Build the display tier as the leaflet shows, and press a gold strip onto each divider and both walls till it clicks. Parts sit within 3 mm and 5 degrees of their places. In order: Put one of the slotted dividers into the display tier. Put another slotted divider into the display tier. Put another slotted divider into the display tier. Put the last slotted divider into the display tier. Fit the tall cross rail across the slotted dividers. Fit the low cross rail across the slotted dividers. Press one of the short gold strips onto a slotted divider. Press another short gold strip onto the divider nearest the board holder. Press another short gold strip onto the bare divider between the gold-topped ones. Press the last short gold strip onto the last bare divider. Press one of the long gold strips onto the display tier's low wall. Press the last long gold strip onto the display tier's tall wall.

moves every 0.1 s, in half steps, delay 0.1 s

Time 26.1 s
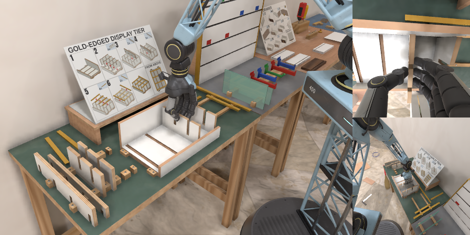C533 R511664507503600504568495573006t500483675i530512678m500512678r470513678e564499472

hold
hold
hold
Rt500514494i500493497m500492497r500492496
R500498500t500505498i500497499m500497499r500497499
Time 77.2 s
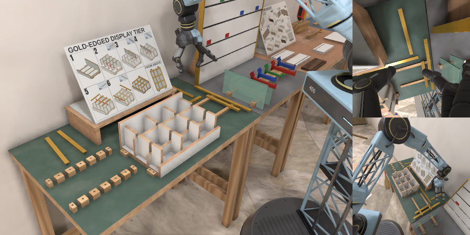C533 R524648590513599501589488543073t500447676i530623658m500543678r470620661e561509511

R508588566509550496500t500501500r500503497
R504594540507534496500
R502588520506520499500r500503497
R501566506
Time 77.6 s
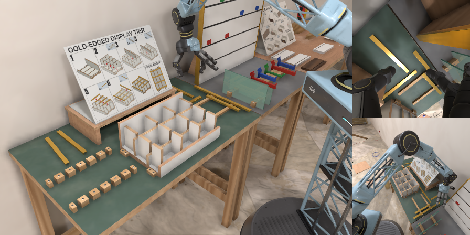C533 R526665605518598500598482507080t500447676i530625656m500550678r470619662e552529520

R502542500r500503497
R500518498r500503497
R500508498r500503497
hold
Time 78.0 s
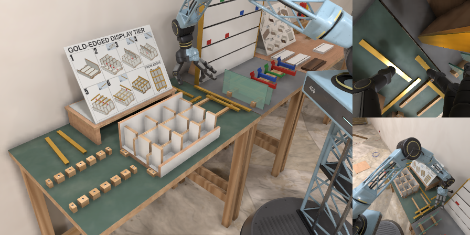C533 R526675606518598501598482503080t500447676i530625657m500550678r470617664e549535522

Rr500505496
Rr500506495
hold
Rr500505496
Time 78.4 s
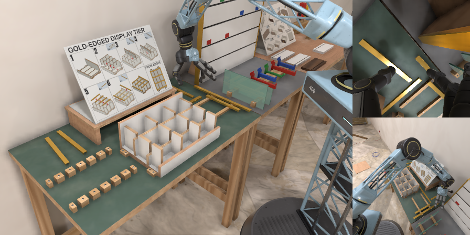C533 R526675606517598501598483503080t500447676i530625657m500550678r470618663e549535522

Rr500505496
R500502500r500505496
R498512500r500503497
R496524499498500500500
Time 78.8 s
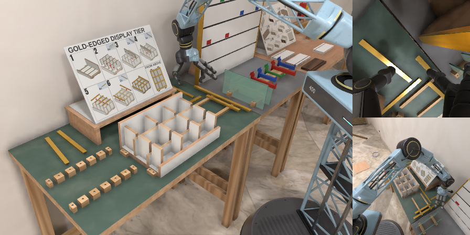C533 R526675606517598501598483503080t500447676i530625656m500550678r470622659e549535522

R498528498
R500522500
R500514502
R500510500
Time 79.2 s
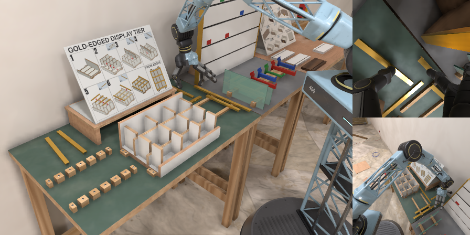C533 R525680605517598500598483503080t500447676i530625656m500550678r470624657e548539524

R500506500
R500506498t500499500
R487506497
R476504495
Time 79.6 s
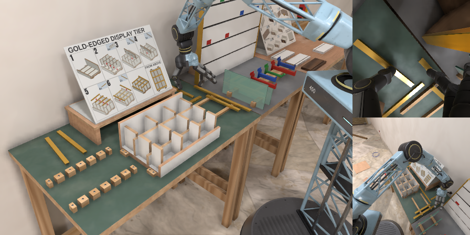C533 R525681606517599500599483503079t500448676i530625656m500550678r470624657e548539524

R474504495
R481504496t500496500
R489500496t500495501
R493494497t500494501
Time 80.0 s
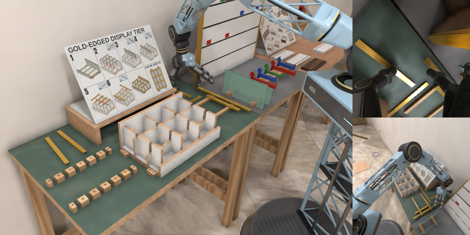C533 R521681605517599500599483503077t500451675i530625656m500550678r470624657e547541523

R498484498t500494501
R500474500t500497500
R502480500t500501500
R500492500
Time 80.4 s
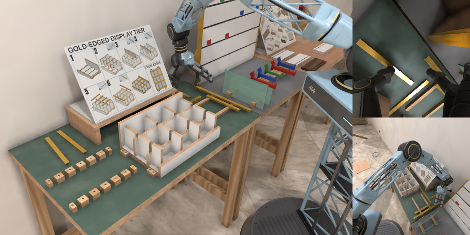C533 R520679605517599500598483503082t500445676i530625656m500550678r470624657e547540522

R500500500
hold
hold
hold
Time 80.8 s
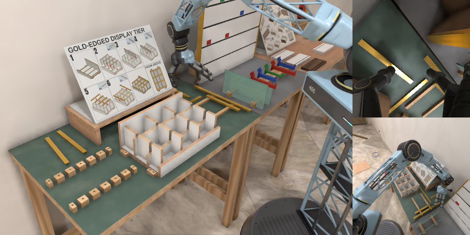C533 R520677605517599500598483503081t500446676i530625656m500550678r470624657e548539522

R498480498t500503499m500496500e506486499
R491458494t500506497m500493495e508472490
R463442479t500510492m500490490e503472475
R438444466502496500500t500511488m500489486
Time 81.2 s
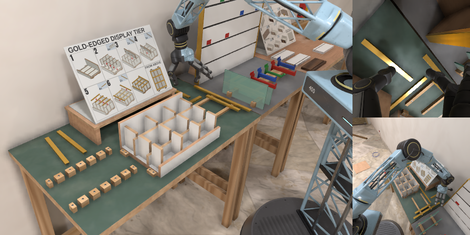C533 R520673604517599500598483503075t500449675i530625657m500547677r470624657e549536521

R441466472500474500500t500511485m500490487
R461488488498450502500t500511488m500490491
R480504504498434502500m500490496
R491510506498428502500t500505497m500491499
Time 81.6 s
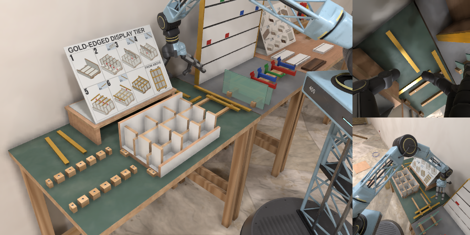C533 R509666599516599503596483521047t500463661i530625657m500533661r470624657e548533516

R497512505500426502500t500503499m500495500
R500518510500432502500t500503501m500496500
R499546516500458500500t500505502
R499572523500484500500t500504501i500499501m500497499
